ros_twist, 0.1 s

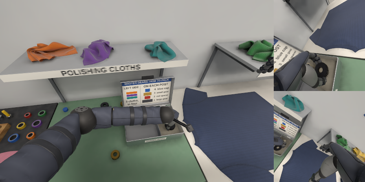R 429 -436 448, 0 0 -100, 100 0 0, 96, tips 15 -12 123, 21 106 124, 4 106 125, -13 107 122, -28 104 102. L 498 -190 81, 0 -1 -100, -81 59 0, 50, tips 15 -14 125, 24 -78 125, 6 -79 126, -10 -43 56, -22 -41 51. Head 0 43. Camera 135 -1 678, 73 0 -68, 0 -100 0

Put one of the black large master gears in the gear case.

right_twist: {linear: {x: 0.000, y: 0.000, z: 0.000}, angular: {x: 0.00, y: 0.00, z: 0.00}}
right_gripper: {position: 0.096}
right_thumb: {thumb_x: 0.000, thumb_y: 0.000, thumb_z: 0.000}
right_index: {index_x: 0.000, index_y: 0.000, index_z: 0.000}
right_middle: {middle_x: 0.000, middle_y: 0.000, middle_z: 0.000}
right_ring: {ring_x: 0.000, ring_y: 0.000, ring_z: 0.000}
right_little: {little_x: 0.000, little_y: 0.000, little_z: 0.000}
left_twist: {linear: {x: -0.002, y: -0.004, z: -0.033}, angular: {x: 0.00, y: 0.00, z: 0.00}}
left_gripper: {position: 0.035}
left_thumb: {thumb_x: 0.000, thumb_y: 0.000, thumb_z: 0.000}
left_index: {index_x: 0.000, index_y: 0.000, index_z: 0.000}
left_middle: {middle_x: 0.000, middle_y: 0.000, middle_z: 0.000}
left_ring: {ring_x: 0.000, ring_y: 0.000, ring_z: 0.000}
left_little: {little_x: 0.000, little_y: 0.000, little_z: 0.000}
head: {pan: 0.00, tilt: 0.00}
